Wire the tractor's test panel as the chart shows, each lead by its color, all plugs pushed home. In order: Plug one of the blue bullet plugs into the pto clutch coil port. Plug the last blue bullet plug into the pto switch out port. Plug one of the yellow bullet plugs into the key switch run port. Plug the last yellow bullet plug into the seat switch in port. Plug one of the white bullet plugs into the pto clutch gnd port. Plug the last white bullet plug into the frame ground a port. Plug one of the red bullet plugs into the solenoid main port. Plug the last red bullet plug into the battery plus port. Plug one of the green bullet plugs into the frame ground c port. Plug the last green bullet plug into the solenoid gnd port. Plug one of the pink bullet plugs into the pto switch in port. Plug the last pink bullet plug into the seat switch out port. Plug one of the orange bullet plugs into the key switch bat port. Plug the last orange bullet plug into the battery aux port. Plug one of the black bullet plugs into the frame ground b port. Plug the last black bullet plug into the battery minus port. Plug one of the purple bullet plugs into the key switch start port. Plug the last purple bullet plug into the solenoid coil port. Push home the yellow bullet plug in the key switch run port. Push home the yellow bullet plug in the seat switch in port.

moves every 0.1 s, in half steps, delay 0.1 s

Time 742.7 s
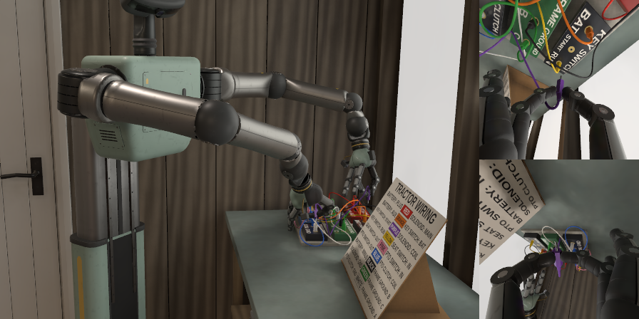C511 R557611623535577554406527523005t500486629i523580644m500509631r477580644e485531530 L608608680512592464586509551004t500512644i523413641m500490646r477415643e529520724

hold
L496498498
hold
hold
L501502492504500499500
L504510485509500499500
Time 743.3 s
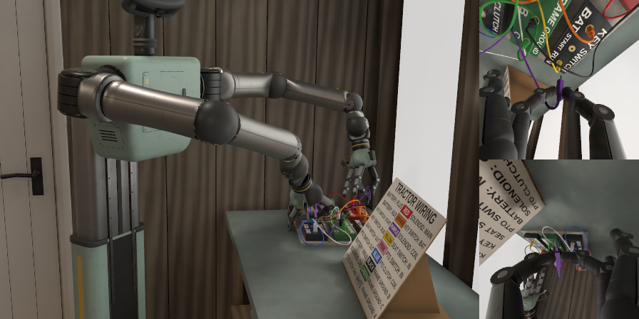C511 R557611623535577554406527523005t500486629i523580644m500509631r477580644e485531530 L608608679512593465586508551004t500512644i523413641m500490646r477415643e530520724

L504526488507500500500
L502538496
L501544509502500499500
L500544517
L499540523
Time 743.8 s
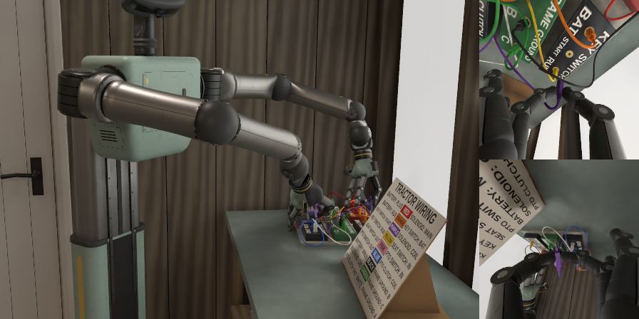C511 R557611623535577554406527523005t500486629i523580644m500509631r477580644e485531530 L610620680512594468586506551004t500512644i523413641m500490646r477415643e533522720

L499532523e510502490
Re505492507 L500520514
L500510507
hold
L497500502
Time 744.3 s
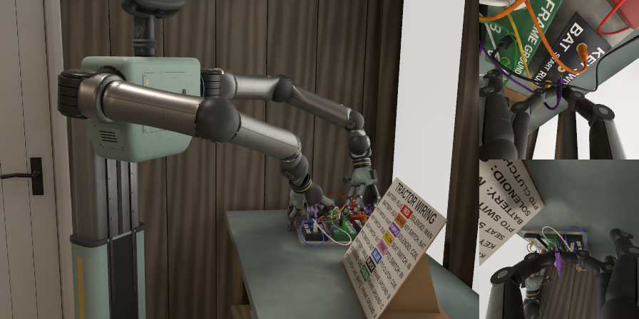C511 R557611623535577554406527523005t500486629i523580644m500509631r477580644e485530530 L610625683512594468586506551004t500512644i523413641m500490646r477415643e534523719

hold
hold
L494504499
L494510502
L494512502
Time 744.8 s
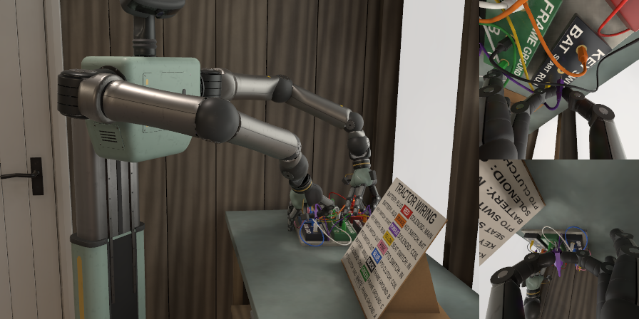C511 R557611623535577554406527523005t500486629i523580644m500509631r477580644e485530530 L610627684512594468586506551004t500512644i523413641m500490646r477415643e534523719

L497510500
L497508500
L497508500
L496506498
L496506498
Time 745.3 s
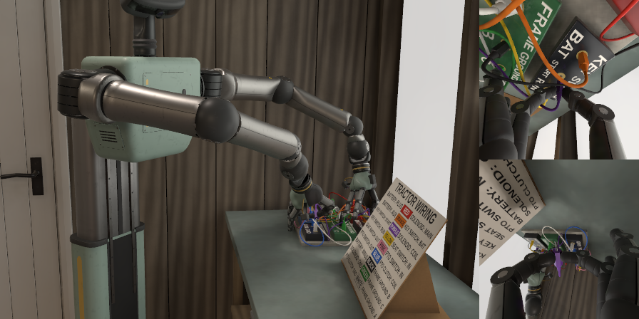C511 R557611623535577554406527523005t500486629i523580644m500509631r477580644e485530530 L610630683512594468586506551004t500512644i523413641m500490646r477415643e534524718

hold
L496500501
hold
hold
hold
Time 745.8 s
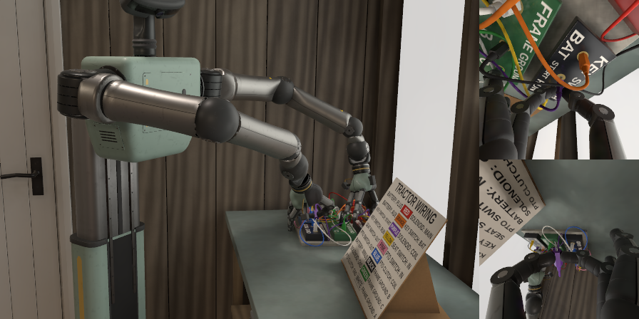C511 R557611623535577554406527523005t500486629i523580644m500509631r477580644e485530530 L610630683512594468586506551004t500512644i523413641m500490646r477415643e535524718

L497506500
L497512500
L496516501
R497498500 L497518500
L497518500
L496520501
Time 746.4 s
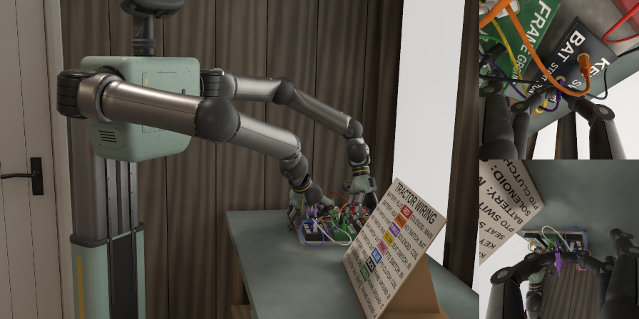C511 R556611623535577554406527523005t500486629i523580644m500509631r477580644e485530530 L610632683513594468586506551004t500512643i523413641m500490646r477415643e535525717

L496520501
hold
L496506501
L496498501
L496496501
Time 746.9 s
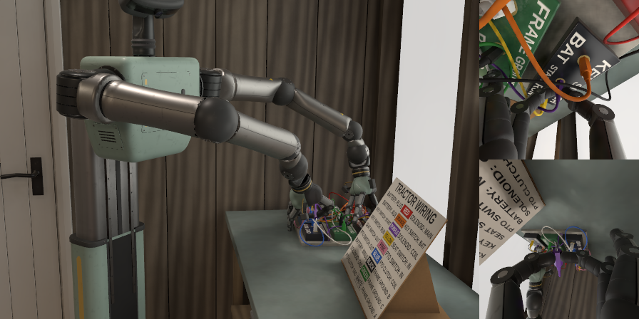C511 R557611623535577554406527523005t500486629i523580644m500509631r477580644e485530530 L610633683512594468586506551004t500511643i523413641m500490646r477415643e536525717

hold
hold
Lt500477488i500498499m500536476r500497498
Lt500489495i500493495m500520489r500492495
Lt500503500i500490492m500500498r500485489
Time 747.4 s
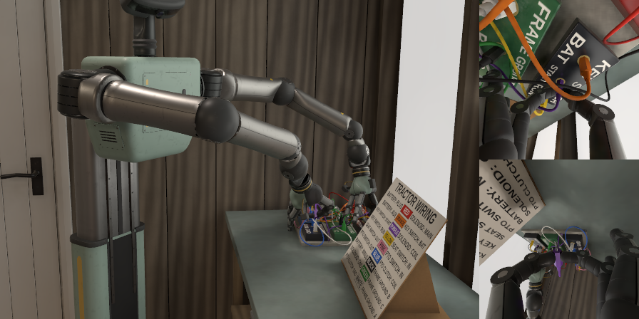C511 R557611623535577554406527523005t500486629i523580644m500509631r477580644e485530530 L610633683512594468586506551005t500512644i523410639m500490646r477413641e535525717

Lt500508501m500492500r500487490
Lt500509501i500491493m500491500
Lt500508502i500491493m500491501r500493494
L496498498t500503501i500491492m500496501r500493494
Li500491491r500496496
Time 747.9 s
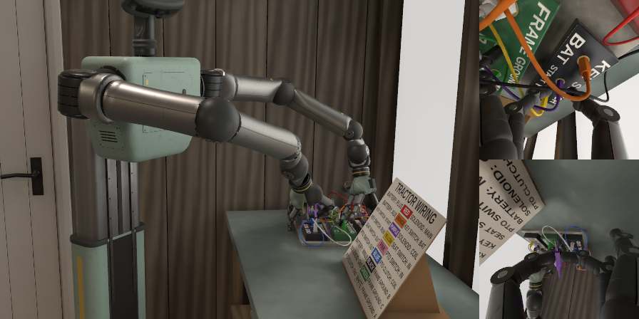C511 R557611623535577554406527523005t500486629i523580644m500509631r477580644e485530530 L610633683512594468586506551023t500521645i523401632m500481647r477400631e535525717

Li500491491r500498498
L497494500i500490490r500499499
L498478501i500494493
L501450502i500500499
L501440502i500503503
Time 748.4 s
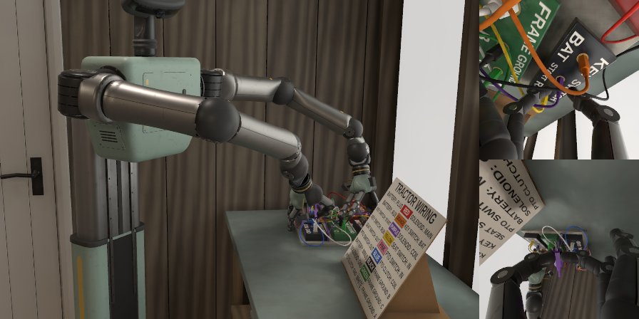C511 R557611623535577554406527523005t500486629i523580644m500509631r477580644e485530530 L610628684513594468586506551022t500521645i523395627m500481647r477397629e534524719

L498448501i500501501m500501500
L500450500
L503440500498500501500i500499499
L502432503
L501430504
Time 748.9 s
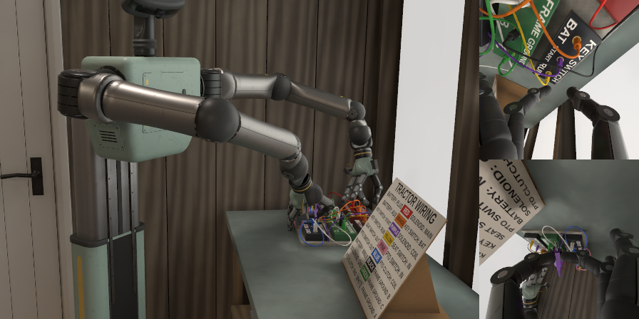C511 R557611623535577554406527523005t500486629i523580644m500509631r477580644e485530530 L612613684512594468586506551022t500521645i523398630m500481647r477397629e532521721

L501438502
L501456502i500498498
L500474500
L499488498
hold
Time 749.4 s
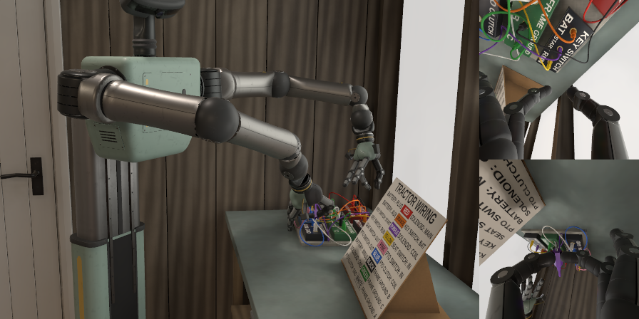C511 R557611623535577554406527523005t500486629i523580644m500509631r477580644e485530530 L613603685512594468586506551022t500521645i523399631m500481647r477397629e532519722

hold
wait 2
L493496497500502500500
L483496485500514497500
L469494470498526494500
L459492458496542491500
